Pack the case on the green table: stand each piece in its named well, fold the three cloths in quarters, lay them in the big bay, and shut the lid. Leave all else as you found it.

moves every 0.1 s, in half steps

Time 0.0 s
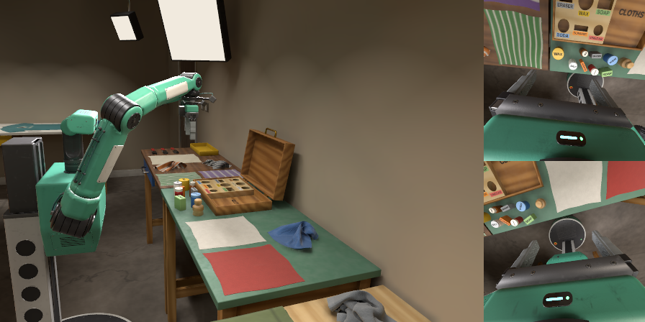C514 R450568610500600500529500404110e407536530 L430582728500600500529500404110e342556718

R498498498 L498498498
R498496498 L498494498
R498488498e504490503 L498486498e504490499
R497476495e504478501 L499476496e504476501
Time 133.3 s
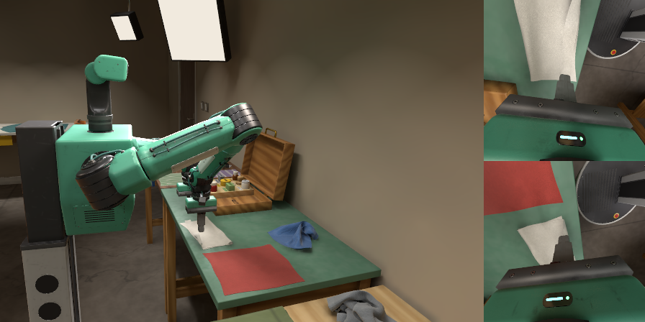C514 R466651566500600500406500466000e500538501 L450650612501600500406501467000e397598688

hold
hold
hold
R504502503500500502510 L505502497500498502510
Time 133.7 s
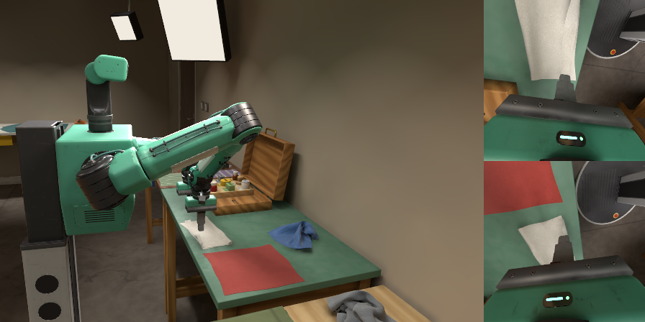C514 R466650566500600500406500466000e500538500 L450649612500600500406500467000e397598688

R509508506497498504508 L511508496499498506508
R514514511496496507500 L519514496498496510500
R518518514496494509500 L524516495496494509500
R520522514498494510500 L524520495496494509500
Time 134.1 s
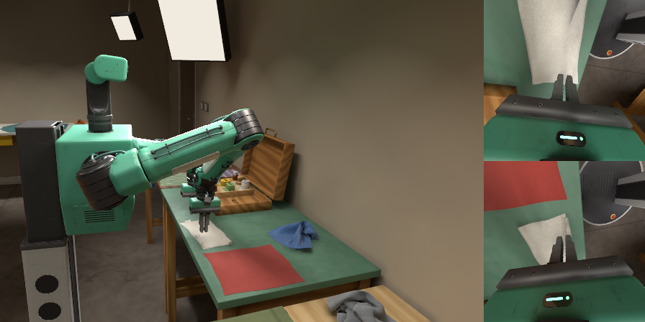C514 R469653569495600498407494464006e502543501 L454652611495600498407494464006e401600686

R516526511498496510500 L519526496496496507500
R507530506 L509530496499498504500
R502532500 L502532498
R498532500e501520515 L498532498
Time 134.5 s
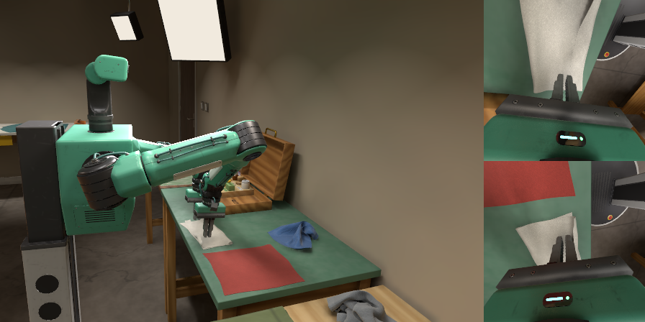C514 R471659571491599496408490462006e505550502 L457658611491600496408490462006e403603685

R498528498e499516514 L498528498
R498520498 L498518498500500500500
R500510498 L500510498
hold
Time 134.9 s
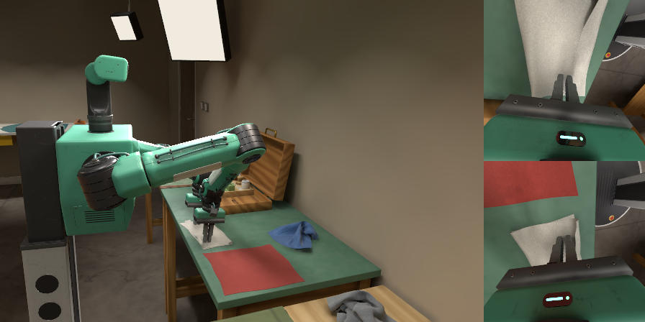C514 R471664571491599496408490462006e504553504 L457663611491600496408490462006e403605684

hold
R498498498
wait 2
R498502498 L496500497
R498504498 L496504497
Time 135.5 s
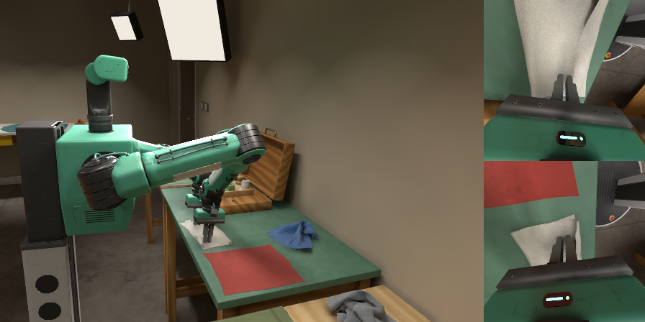C514 R471665571491600496408490462006e504553504 L457663611491600496408490462006e403606684

R498504498
R498502498 L498502498
R498502498 L498502498
R498502498 L498502498
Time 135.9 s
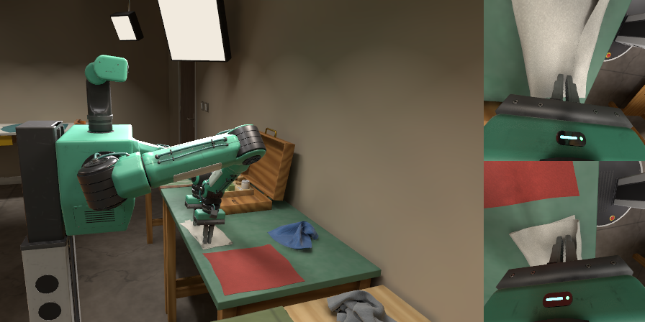C514 R471665571491600496408490462006e504553504 L456664611491600496408490462006e403606684

R498504498 L498502498
R496504497500498500507 L498502498500500500507
R496502497
R495502497500500500511 L500502498500500500508
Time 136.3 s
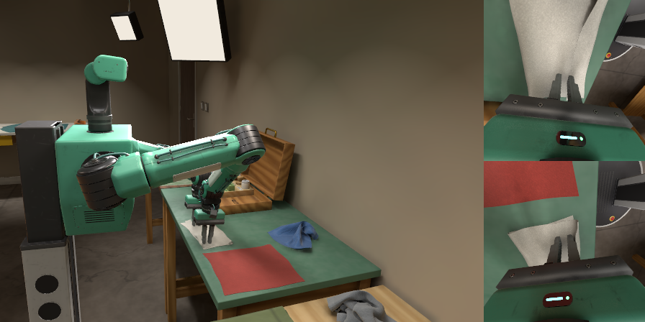C514 R471665571491600496408490462020e504553504 L456664611491600496408490462020e402606684

R495502497500500498500 L500502498500500498500
R495502495501500496507 L500502500503500496507
R493502494501500494500 L498500500503500495500
R495500497501500496507 L498502498501500496507
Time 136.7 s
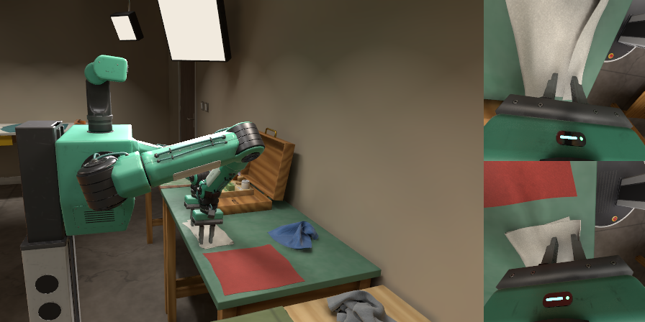C514 R470665570494600497408494462034e504552505 L456664611494600498408494462034e402606684

R493500494500500498500 L498500498501500496500
R495502495502500498507 L500500500502498498507
R495500495 L498500500502498498500
R495502497500500498507 L498502498500500498507
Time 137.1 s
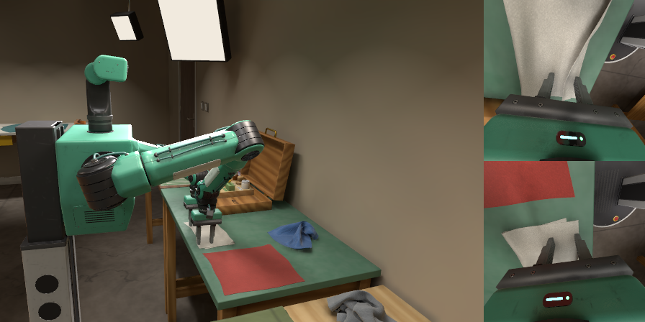C514 R469665570496600498408495462048e503551506 L456664611496600498408496461047e402606684

R493502496
R493500496500500498507 L498500500500500500508
R493500494
R495502495500500500507 L500500498502500500507
